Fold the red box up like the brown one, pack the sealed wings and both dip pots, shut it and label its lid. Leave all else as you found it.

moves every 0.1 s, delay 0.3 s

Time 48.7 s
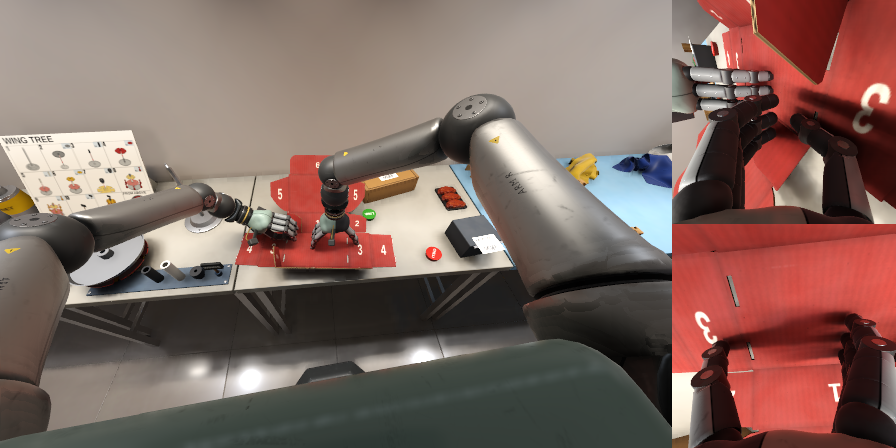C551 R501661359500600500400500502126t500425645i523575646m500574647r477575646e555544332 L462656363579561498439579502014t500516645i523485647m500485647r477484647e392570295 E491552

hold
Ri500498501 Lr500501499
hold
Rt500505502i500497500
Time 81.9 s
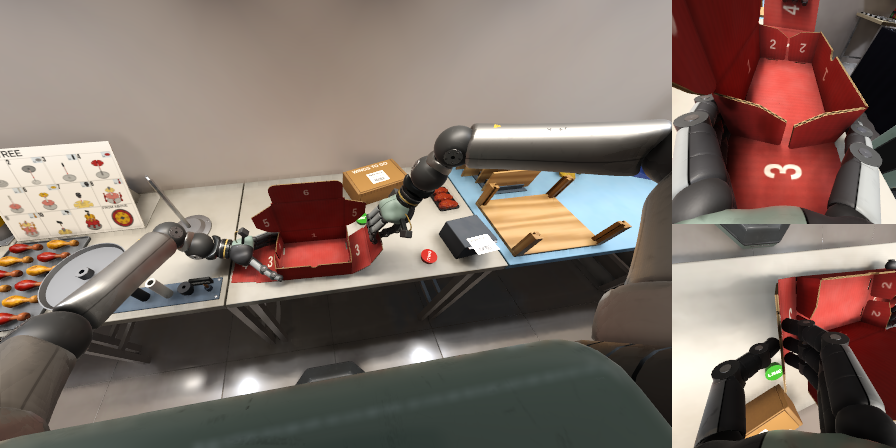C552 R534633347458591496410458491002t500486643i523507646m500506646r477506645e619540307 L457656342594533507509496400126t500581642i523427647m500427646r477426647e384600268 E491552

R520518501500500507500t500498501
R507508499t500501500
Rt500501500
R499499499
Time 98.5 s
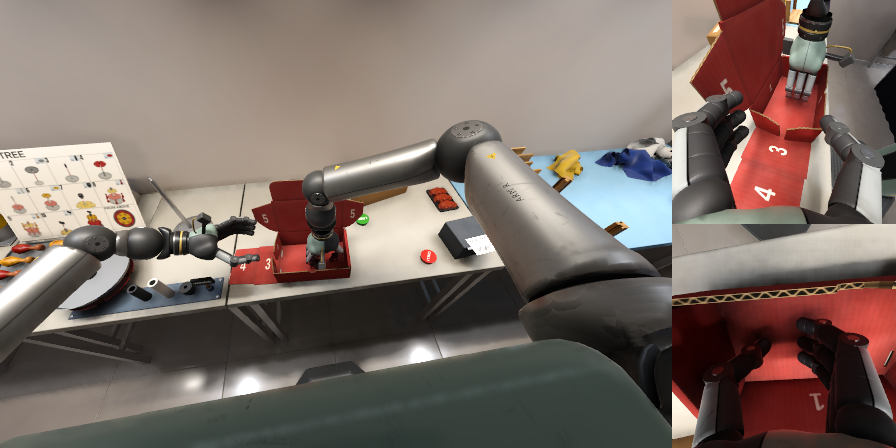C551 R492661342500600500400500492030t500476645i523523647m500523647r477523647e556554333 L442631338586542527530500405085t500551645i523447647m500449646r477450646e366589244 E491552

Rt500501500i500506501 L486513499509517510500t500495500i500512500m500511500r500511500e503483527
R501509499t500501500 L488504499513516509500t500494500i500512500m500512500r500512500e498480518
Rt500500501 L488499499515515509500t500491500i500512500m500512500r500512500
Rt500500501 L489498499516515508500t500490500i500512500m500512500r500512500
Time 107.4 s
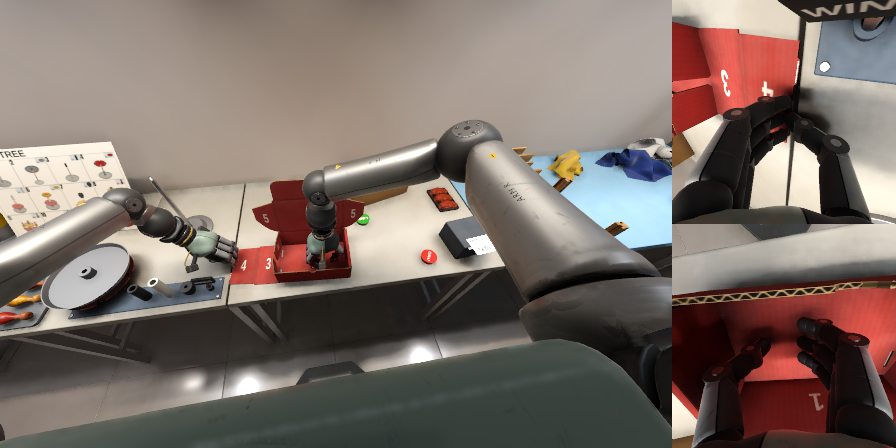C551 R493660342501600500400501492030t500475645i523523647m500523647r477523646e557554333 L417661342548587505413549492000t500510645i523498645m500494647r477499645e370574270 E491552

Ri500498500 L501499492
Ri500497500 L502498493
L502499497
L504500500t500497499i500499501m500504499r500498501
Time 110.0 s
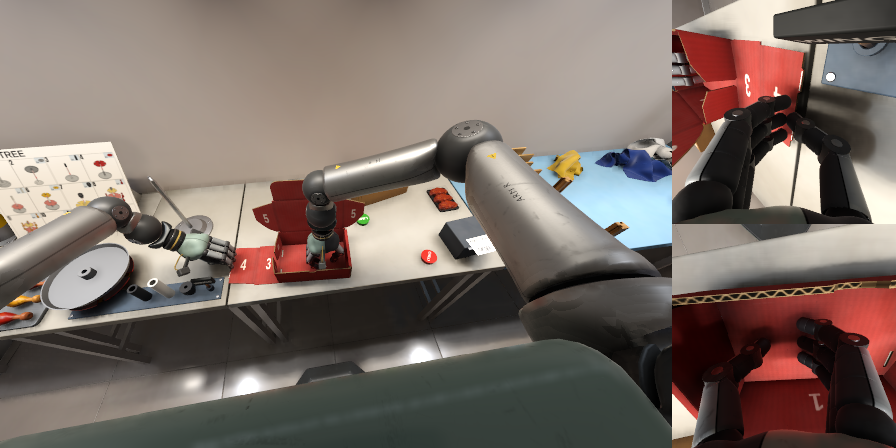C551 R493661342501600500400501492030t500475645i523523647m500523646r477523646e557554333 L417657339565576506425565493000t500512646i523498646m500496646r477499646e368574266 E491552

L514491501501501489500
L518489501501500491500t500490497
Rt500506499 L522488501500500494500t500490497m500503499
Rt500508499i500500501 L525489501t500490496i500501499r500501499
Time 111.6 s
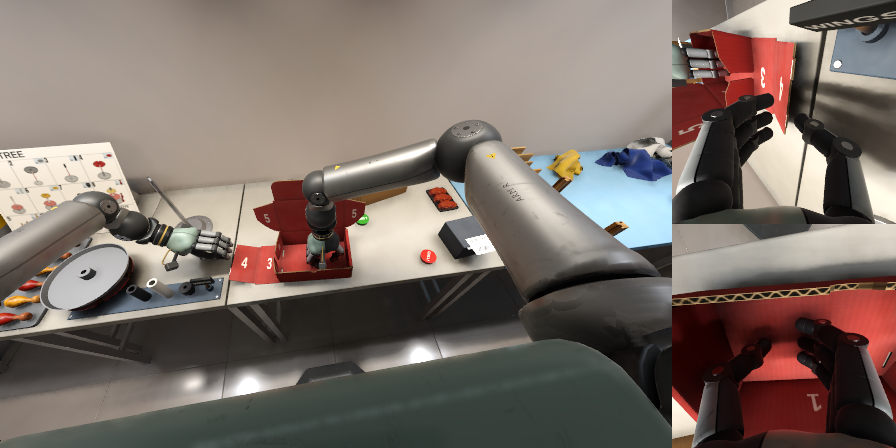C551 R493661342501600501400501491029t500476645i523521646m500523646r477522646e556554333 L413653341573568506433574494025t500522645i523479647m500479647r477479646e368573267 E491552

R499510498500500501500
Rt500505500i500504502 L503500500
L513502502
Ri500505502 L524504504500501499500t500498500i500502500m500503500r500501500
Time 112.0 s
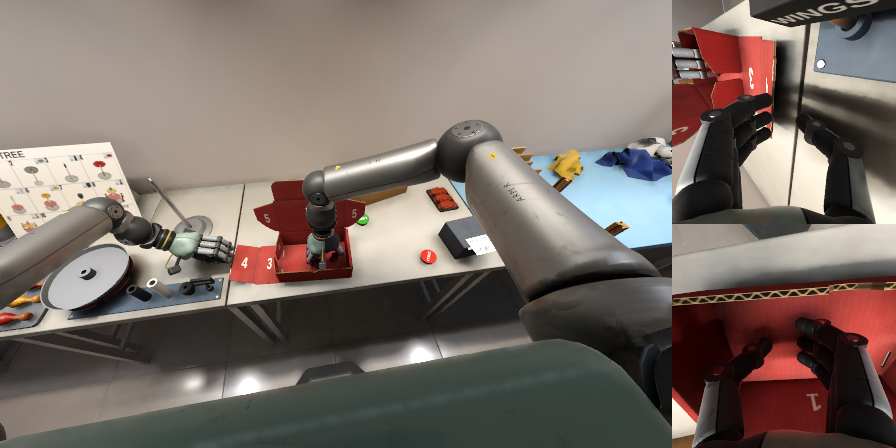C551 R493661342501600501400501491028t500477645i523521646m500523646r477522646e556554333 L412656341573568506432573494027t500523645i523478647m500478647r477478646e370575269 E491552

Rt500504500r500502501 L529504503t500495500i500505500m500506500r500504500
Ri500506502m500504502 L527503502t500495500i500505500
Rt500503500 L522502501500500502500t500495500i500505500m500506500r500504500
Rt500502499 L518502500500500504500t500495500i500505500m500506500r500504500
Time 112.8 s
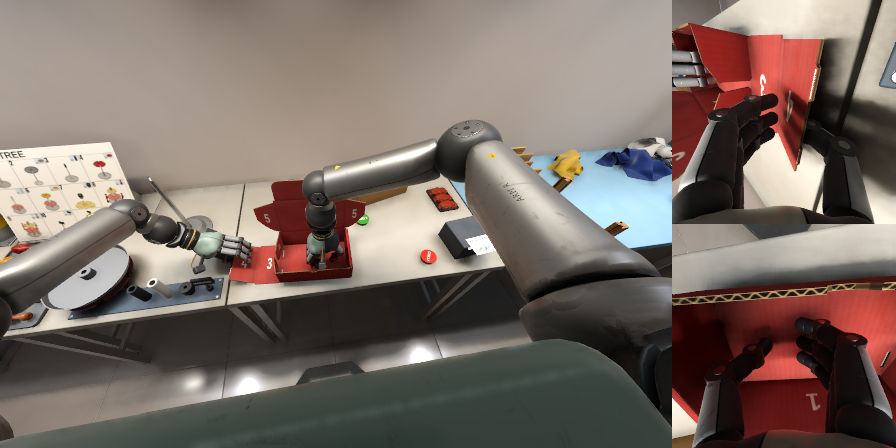C551 R492661342501600501400501491027t500477645i523521646m500522647r477522647e556554332 L428659342571571505430571494013t500517645i523485647m500486647r477483646e371579269 E491552

Rm500506502r500503501 Li500505500m500505500r500506500
Rt500501500 L501499499500500501500i500506500m500504499r500506499
Rr500502501 L505492499499500507500r500506500
Rm500507502 L508484498498500514500t500497499i500501499m500502499r500502499e500486509
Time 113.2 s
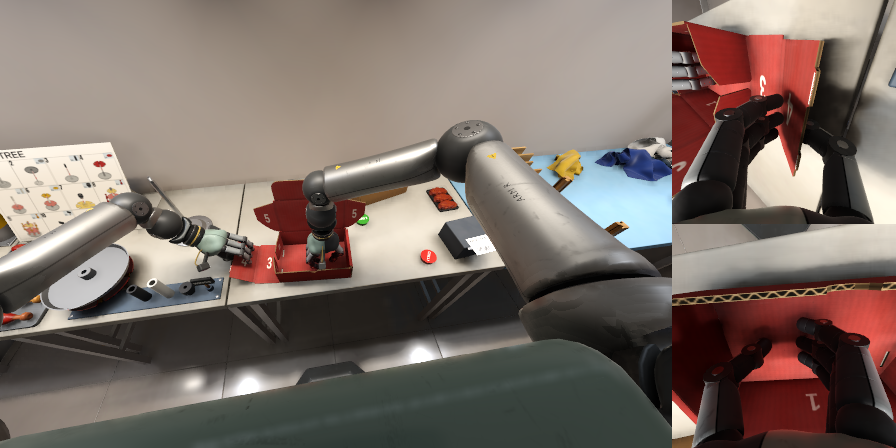C551 R492661342500600500400500491027t500476645i523523646m500522646r477524646e556554332 L429657343564577505423564494005t500516645i523491647m500493647r477488647e370577269 E491552

L511480498498500516500t500489496i500504498m500506498r500504498
Rt500501501r500502501 L512481497499500515500t500480491i500508496m500510496r500508496
Rt500500501m500508502 L515480496499501515500t500476488i500511495m500513494r500510495e507484518
L518480495498501516500i500510495m500514493e511478524
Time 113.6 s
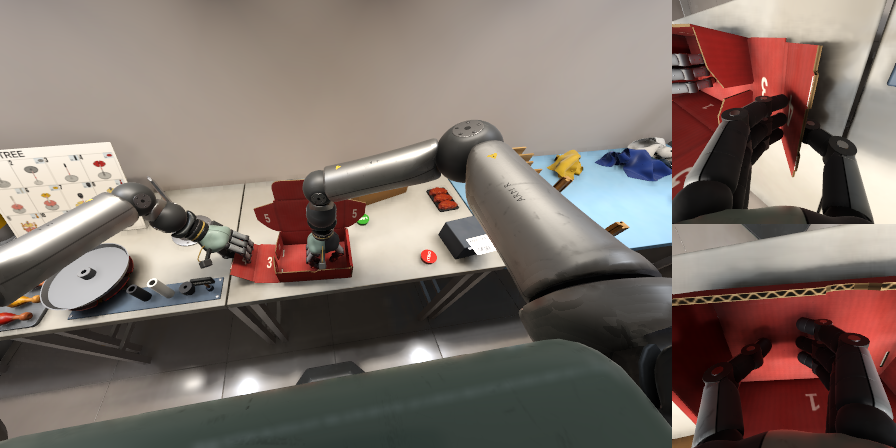C551 R492660342500600500400500491027t500476644i523523646m500521646r477523646e556554332 L431652342553585504416553493002t500516645i523495646m500496646r477494646e370574270 E491552

L525479493498500518500i500512494m500515492r500509496e517473531
Rt500499501r500501501 L531479492498500520500e527469540
L535482493498501520500t500479489r500508497e537466545
Rt500498501i500504502 L537486494498501520500e548464547
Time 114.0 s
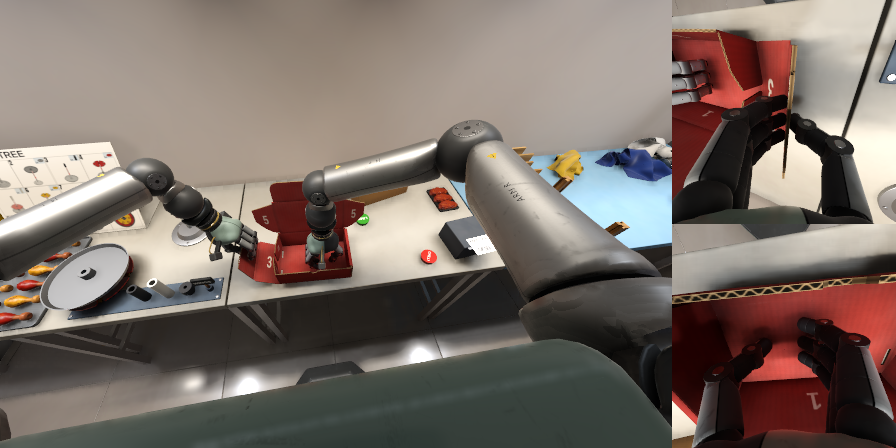C551 R492661342500600500400500491029t500477645i523524647m500524647r477524647e556554332 L437644340532595502406532493000t500512644i523496646m500497646r477497645e373567277 E491552

Ri500503502 L534490496498500518500e552470542
Rt500497501i500502501m500502501 L528494499498500514500i500514493r500507496e547477533
Ri500501501 L517497499499501508500e529486518
Rt500496501m500501501r500500499 L504499498499501501500t500484492i500511494m500512494r500505497e509495504
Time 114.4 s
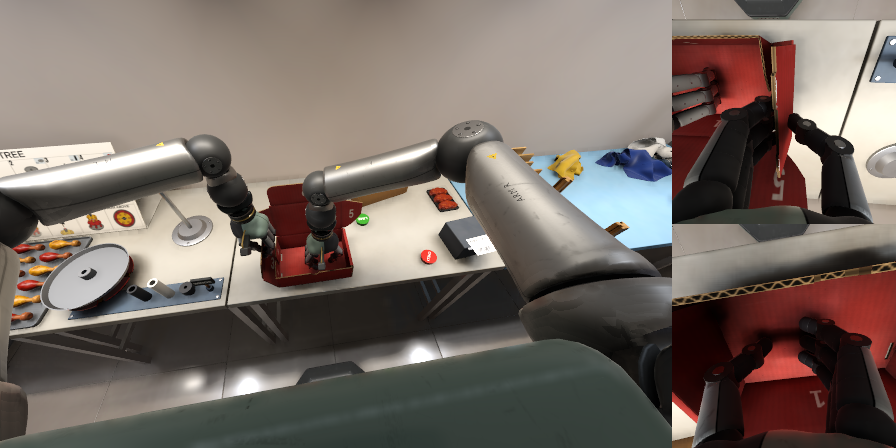C551 R492661341499600500400499491031t500477645i523526647m500526647r477524647e556554332 L450637338503600501400503492000t500512644i523495646m500497646r477498645e387553295 E491552

Rm500500501r500499500 L490500497500500494500t500494498i500504498m500504498r500502499e482497489
Rt500495502i500500501m500499501 L478500497500501487500t500501500i500500501m500499500r500499500e460493474
L468497498501501479500i500499500e444497457
Rt500495502i500499501m500498501 L462494500502500473500t500501500r500499500e437506443
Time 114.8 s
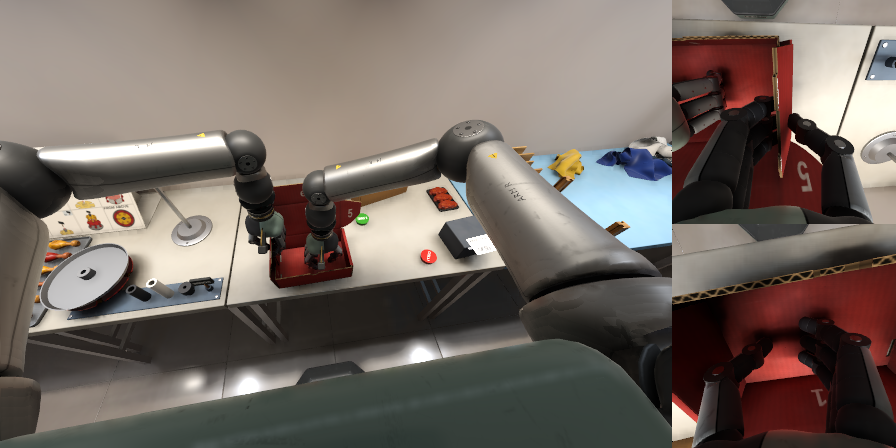C551 R491660341499600500400499491031t500477644i523525647m500526647r477524647e556554332 L454636338494600500401494492000t500512644i523495646m500497647r477498645e399545303 E491552

Rt500495502 L455495505502500468500i500500499m500500499r500499500
Rt500495502m500498500 L450499509502500466500t500502499i500498499m500497499r500497500
Rt500495502m500498500 L449507511503500468500t500507500i500491500m500491500r500490501
Ri500500501m500498500 L452515510503500473500t500512500i500487500m500484500r500485501
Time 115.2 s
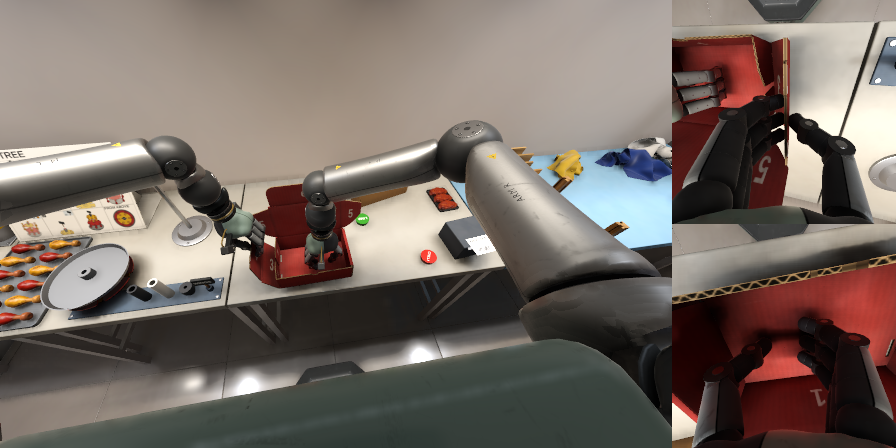C551 R491661341499600500400499491031t500476645i523524647m500525647r477523647e556554332 L441635338526596502404526492001t500514644i523493647m500495647r477497645e378545287 E491552

Rm500498500 L460522506502500480500i500488500m500486500r500485501
R506511500m500497500 L471523501502500488500i500492500
Ri500499500 L485516499501500495500t500502500
L496505500
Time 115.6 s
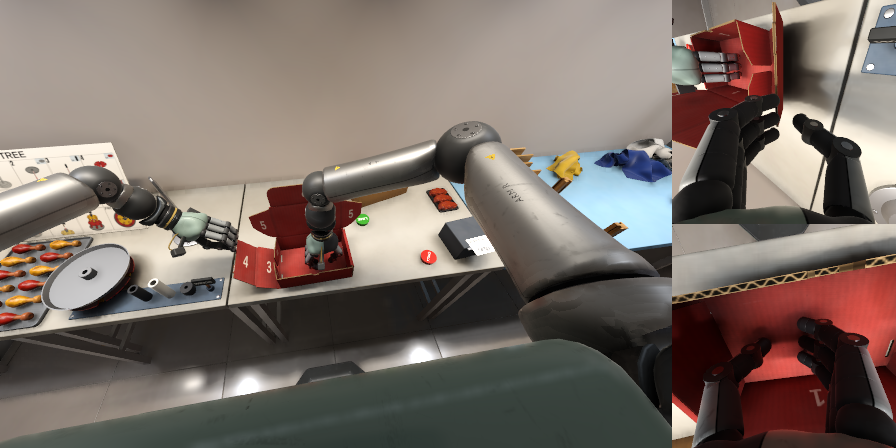C551 R492661342499600500400499491031t500476645i523524647m500525647r477523647e557554333 L421639342565576505424565494019t500521644i523484646m500484646r477486646e366554268 E491552

Rt500495502 L501500500t500498500
Rm500496499
L502501498500499500500t500500501i500501500m500501500r500501500
Rm500496499 L508509489500496499500t500497500i500505500m500504500r500504500
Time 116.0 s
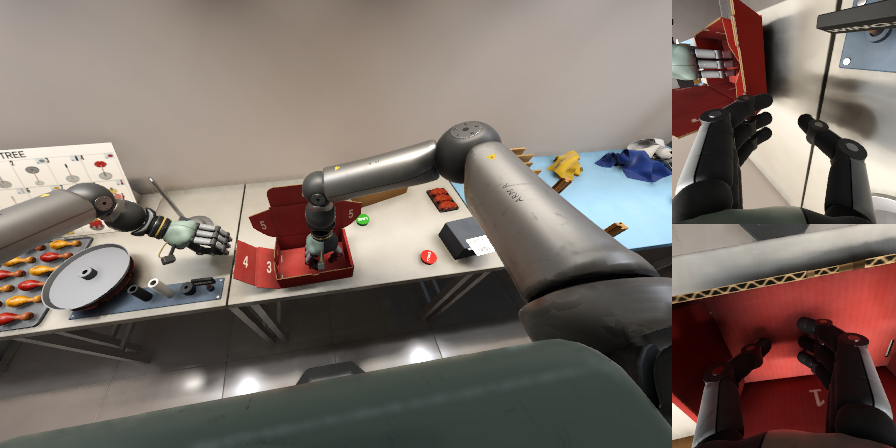C551 R492661342500600500400500491031t500476645i523524647m500525647r477523647e556554333 L415644342571571505429571495029t500526644i523478646m500478646r477479646e366559268 E491552

Rt500494502i500498500m500499500 L516516480500493499500t500496500
Rm500501501 L527513481500493499500t500495500i500505500m500504500r500504500
L536505487500495499500t500495500i500504500m500504500r500504500
Ri500498500m500502500 L540494492500498497500t500496500
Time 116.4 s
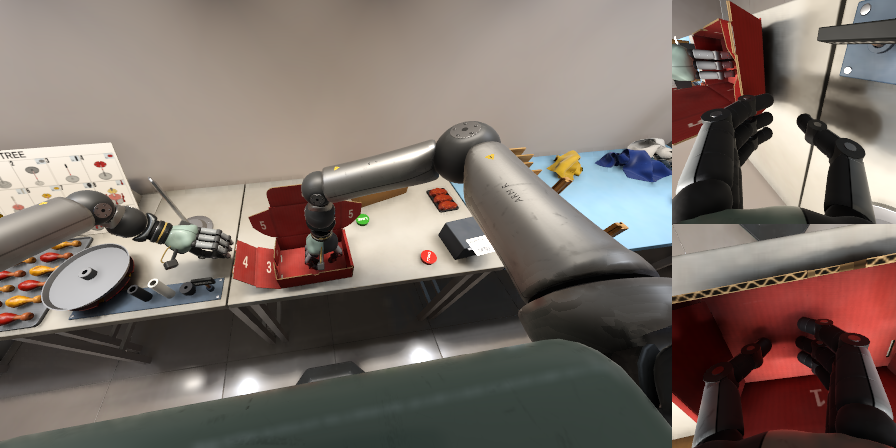C551 R492661341500600500400500491027t500476645i523524647m500521646r477523647e556554332 L417647339571570508430571492026t500524645i523480646m500480646r477480646e364560265 E491552

Rr500500499 L540484494501499495500t500497499m500501500r500501500e498499497
L540480495502500493500t500491497i500505499m500504499r500504499
Rt500493502i500497500 L538482496502500490500t500485494i500508497m500507497r500508497
L536490498502500486500m500507498
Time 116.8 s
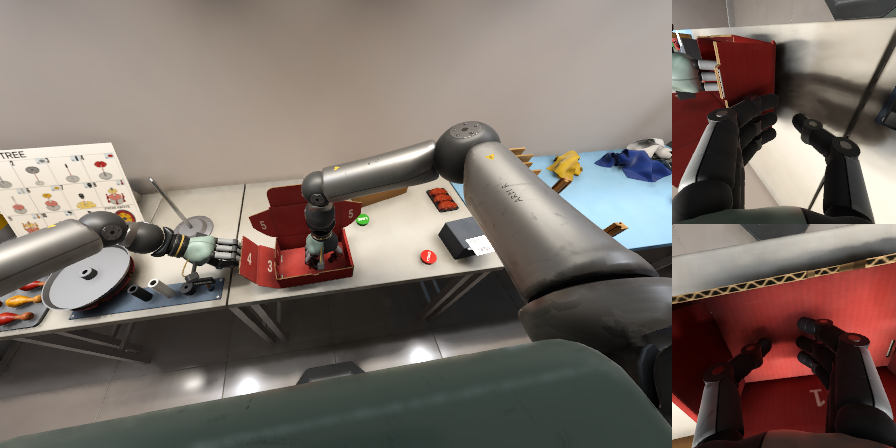C551 R492661342500600500400500491028t500476645i523524647m500522647r477523647e556554333 L432647334573568512433574488016t500519645i523485646m500485646r477485646e362563258 E491552

Rr500500501 L532497501503500484500t500505502i500496501m500497501r500497501
L525505503502500487500m500493503
L518510503502500491500t500509504m500493503
Rt500493502i500496500m500501500 L510508502501500495500i500496501m500495502r500497501
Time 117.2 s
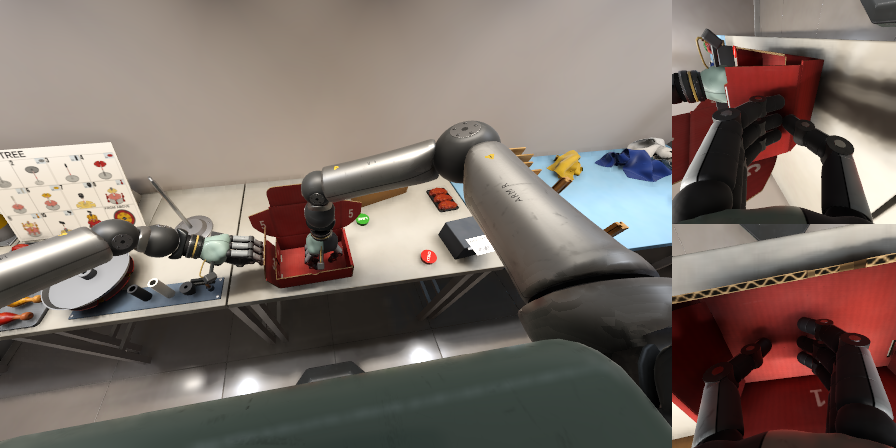C551 R492661342500600500400500491029t500476645i523524647m500523646r477523646e556554333 L447641332583554515447584490000t500507640i523492644m500491644r477491644e362565257 E491552

Li500499501
Lm500499501
Rt500493502
Rr500501500 L501501500
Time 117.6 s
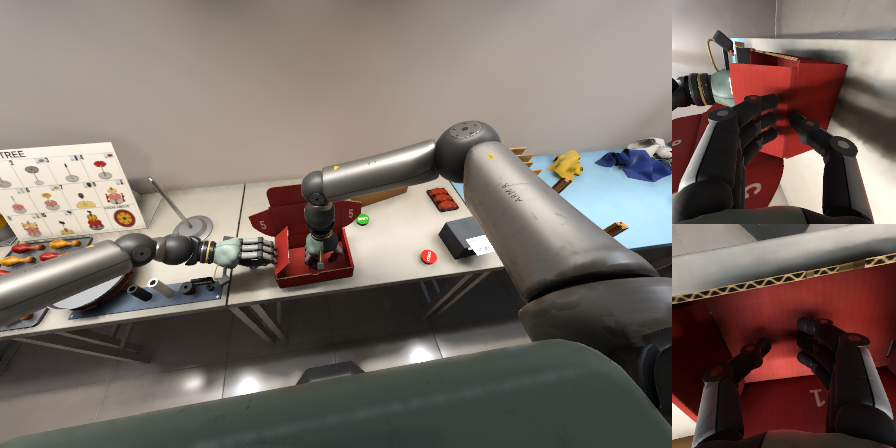C551 R492661342500600500400500491029t500476645i523523647m500523646r477523647e556554333 L454643333589544515457590492014t500516644i523485646m500484647r477486646e364571259 E491552

L501507500
L501514500m500501500
L501517500i500502499
L501517499m500503499r500502500
L500518499i500506497m500505498r500505499
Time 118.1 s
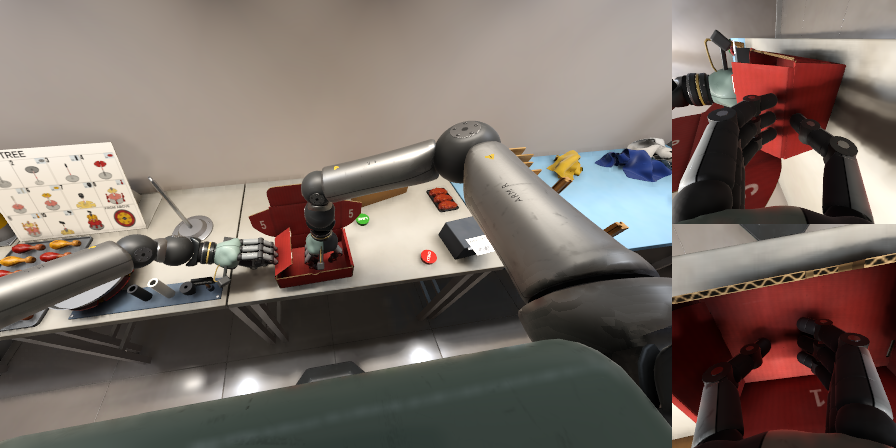C551 R492661342500600500400500491030t500475645i523523647m500523646r477523647e556554333 L453645333589543515457590493016t500516644i523483648m500482648r477484646e364572259 E491552

L500520499i500509498m500508498r500507499
L500518499t500498500i500509497m500509497r500507498
Rt500492503 Lt500496499i500512497m500512497r500510497
Lt500496499
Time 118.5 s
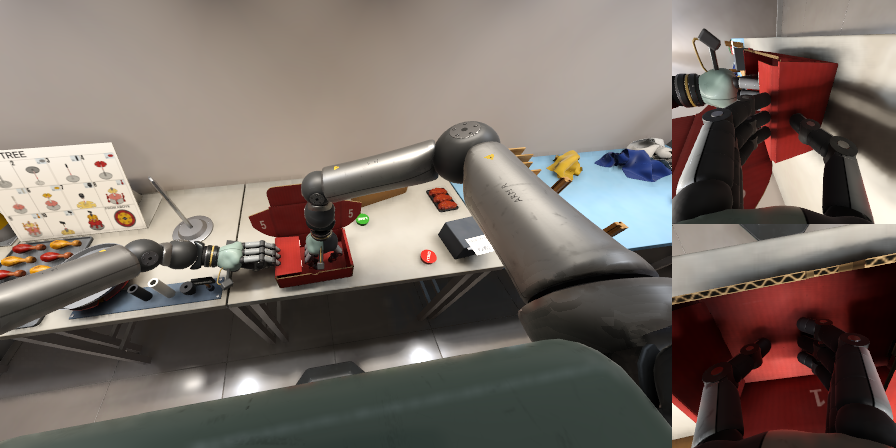C551 R491661342500600500400500491030t500476645i523523647m500523646r477523647e556554333 L453649334589542516458591494022t500515644i523476648m500476649r477477648e365574261 E491552

L502507499t500496499m500514496r500512496
L502498499499500502500t500495499i500514496
L502489499498500503500
L503487499498500506500t500496499i500511497m500511497r500510498
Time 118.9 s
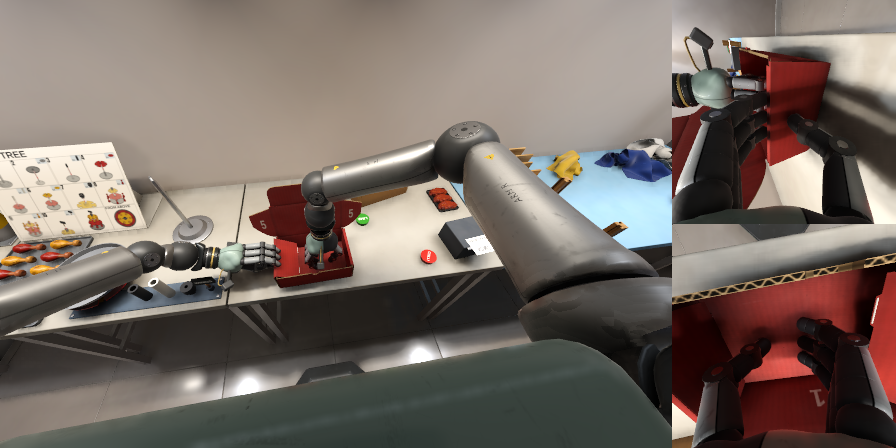C551 R491661342500600500400500492030t500476645i523523647m500523646r477523647e556554333 L453651334589543516458590493021t500513643i523474649m500474649r477475648e366575261 E491552

L506488500498500510500t500500499i500504498m500504498r500504499
L509493501498500513500t500506500i500498499m500498499r500498500e501486512
L509497501497501516500t500504500i500499500m500499500r500499500
L508499501497500517500t500507501i500496501m500496501r500496501
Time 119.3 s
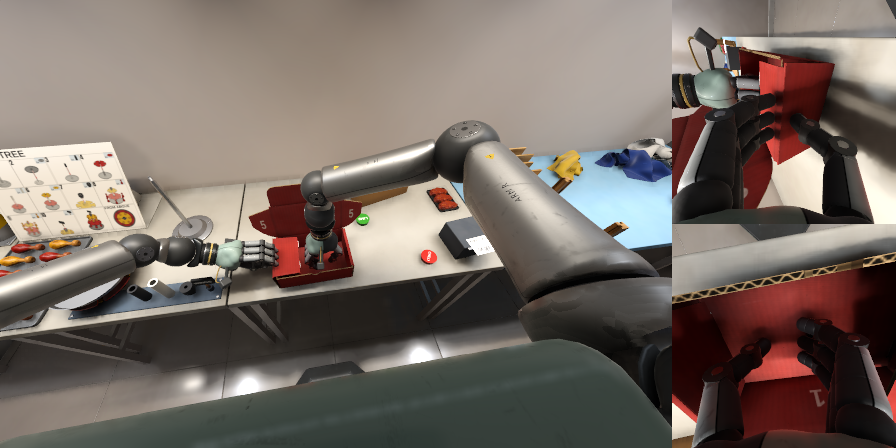C551 R492661342500600500400500492030t500475645i523523647m500523646r477523647e556554333 L453647333586549515451587491016t500516645i523483647m500483647r477483646e365572259 E491552

L506501501497500518500t500504501i500498501
L506506501496500521500t500505500i500496500m500496500r500496500
L507511501495500524500t500503500m500496500r500497500
Ri500496499 L508516501494500528500t500501500i500497500r500497500
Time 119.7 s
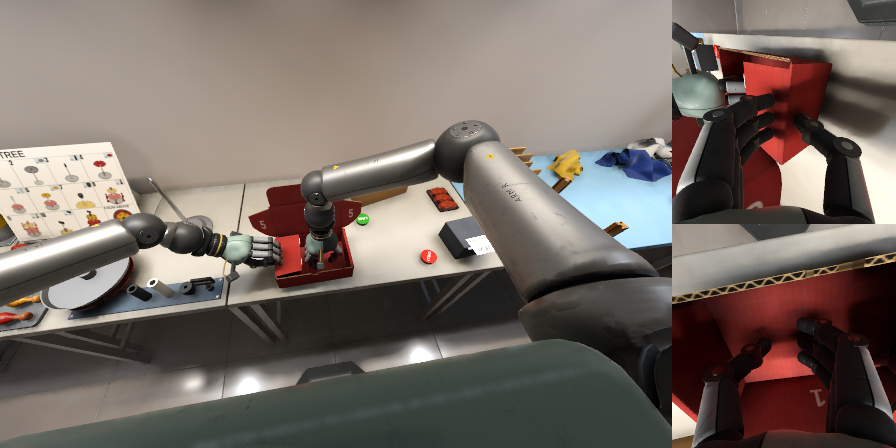C551 R492661342500600500400500492030t500476645i523523647m500523646r477523647e556554333 L456646334572569513432573488023t500521645i523481646m500480647r477481647e365566265 E491552

L508519501494500532500m500498500e542488556
L507519501495500532500e551489557
Rt500490502i500501500m500499500 L505517502495500529500t500498500i500499500e554492550
Rt500490503i500503501r500499500 L501515500496500523500t500495500e548496538
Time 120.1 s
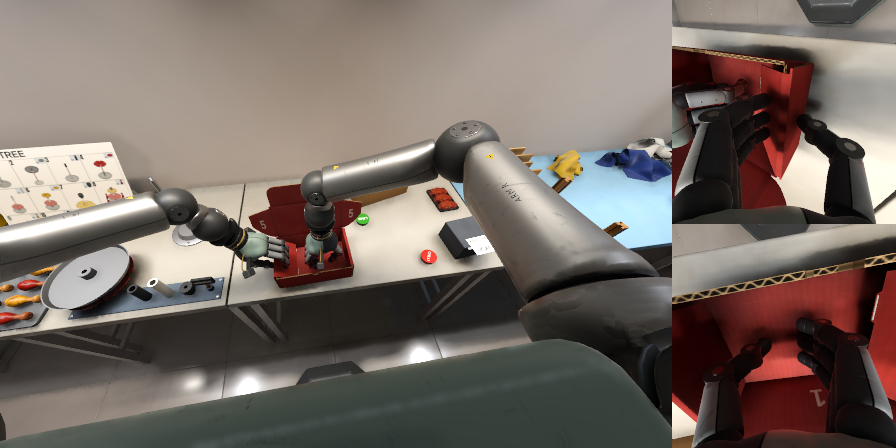C551 R492661342500600500400501492030t500476645i523521646m500524646r477523647e556554333 L458652334542591507411542484030t500524645i523476646m500476647r477476647e373562279 E491552

L498510500497500516500t500495500m500501500
L498506499499500508500t500495500
Rt500489502i500502500m500498500 L499502499500500503500t500495500
Rt500489503i500503501 Lt500495500m500501500r500501500
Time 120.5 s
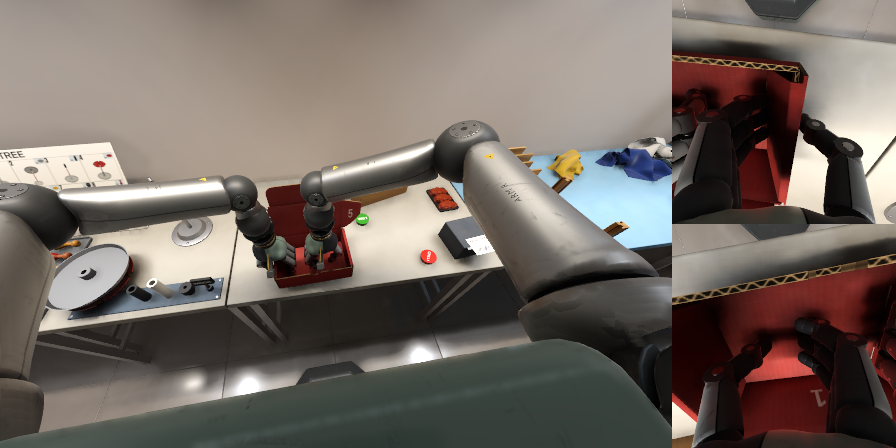C551 R491661341500600501400500491030t500477645i523521646m500524646r477524646e555554332 L457659334504600501402505483029t500521645i523475647m500475647r477475647e393558299 E491552

Lt500495500
Rt500489503i500503501m500498501 Lt500496498i500503499m500504499r500503499
Ri500504501 Lt500488494i500508498m500509497r500509497
Rr500499501 Lt500480489i500513496m500514496r500514496
Rr500499500 Lt500477488i500515496m500515496r500515496
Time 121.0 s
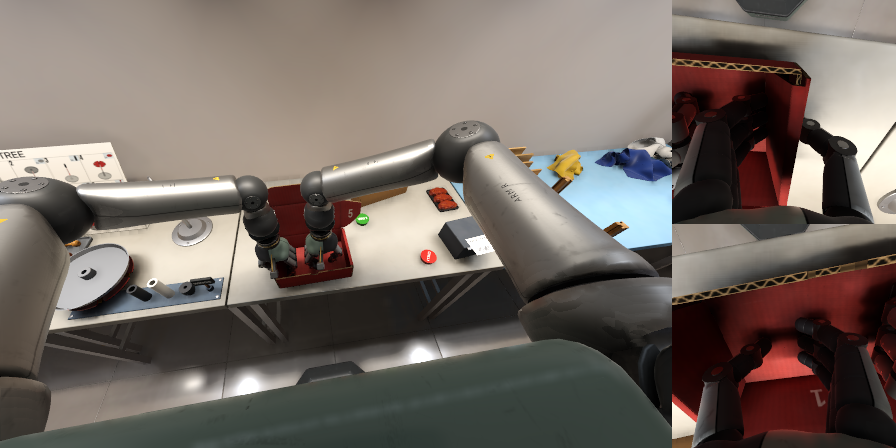C551 R491661342500600501400500491030t500476644i523521646m500524646r477523646e555554333 L457659334500600501402500483025t500516645i523474647m500474647r477474647e398558302 E491552

Lt500478489
Rt500490503i500503501
Rr500501500 Lt500480490i500509498m500510497r500510497
L503499500500500499500m500509498r500509498
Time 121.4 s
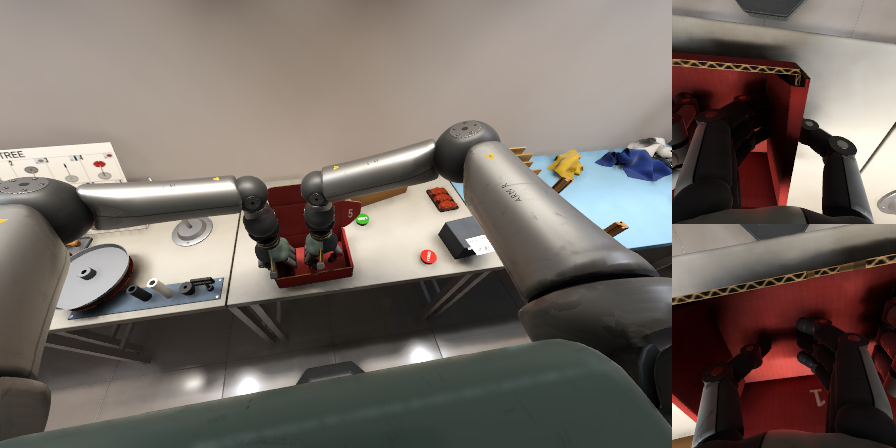C551 R491661342500600500400500491029t500476645i523523646m500523647r477523647e555554332 L457659334500600500402500483019t500513643i523477645m500477646r477477646e398558302 E491552

Rt500491503 L503495500501500495500t500482491i500506499
L502491500501500491500i500507498m500508498r500507498
Rt500492502 L501491500501500493500r500508498
Rm500501500 Lt500483491i500508497m500509497r500509497
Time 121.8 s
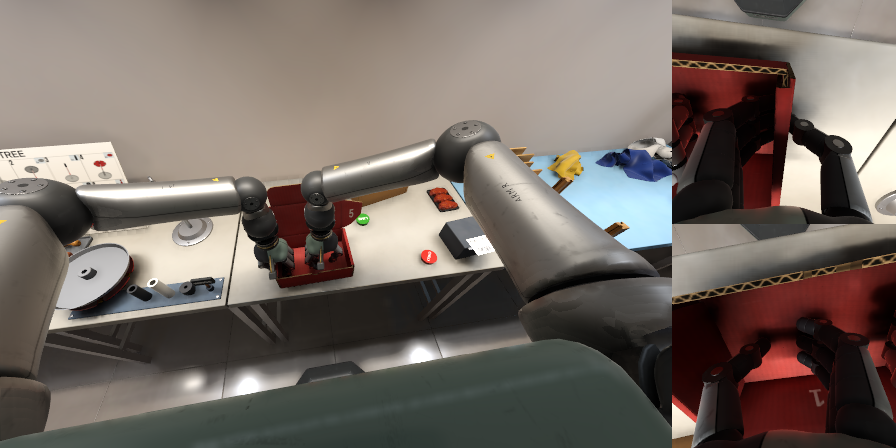C551 R492661342500600500400500491029t500475645i523523646m500522647r477523647e556554332 L456660333500600500402500482005t500507642i523484644m500485644r477485644e398558302 E491552

Rt500493502 Li500509497m500510497r500510497
Rt500494502m500502501 Lt500483491
Rt500494502i500504502m500502501 Lt500482490i500509497
Rt500494502m500502501
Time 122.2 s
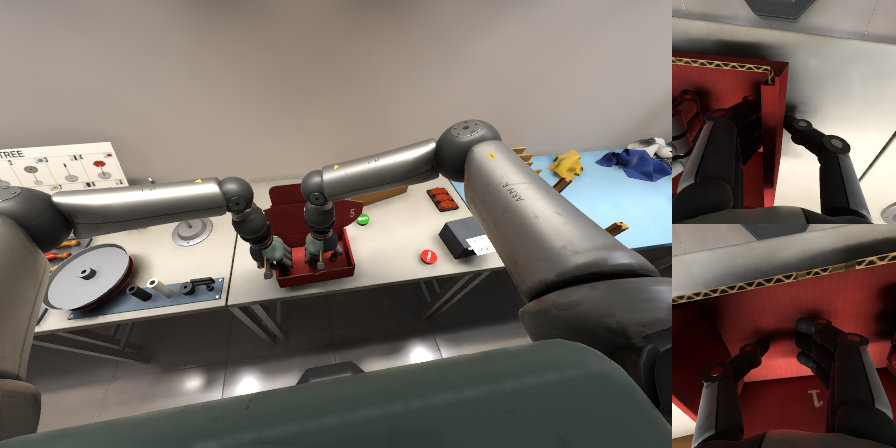C551 R492660342500600500400500491029t500474645i523522646m500521646r477522646e556554332 L456658333508600501402508482004t500506642i523484645m500484645r477484645e392559298 E491552

Rt500495502i500504502m500503501 Lt500486492i500507497m500508497r500508497
L502497500t500495498i500502499m500503499r500503499
Lt500501500i500499500m500499500r500499500
Rt500496502i500504502r500501501 L502497500500500501500
Rt500495502 L502498500t500500499i500499500m500499500r500499500
